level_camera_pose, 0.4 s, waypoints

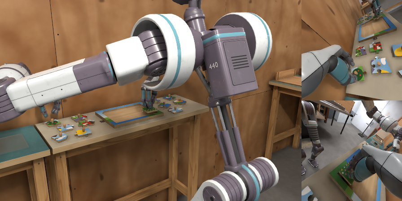R -11 493 1452, -2 100 -7, -60 -7 -80, 1, tips 22 46 153, 34 68 154, 9 67 154. L -510 483 1324, 2 100 3, -51 3 -86, 34, tips 22 -30 153, 33 -85 154, 9 -85 154. Base. Camera 552, 0 31 95, 100 1 0
R497623613498600493440493420001t500500500i500500500m500500500 L373621581502600503449503414034t500500500i500500500m500500500 B500500500

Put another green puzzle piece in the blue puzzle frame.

R497626613497600493440493420000t500505498i499498499m500498499 Li500501500
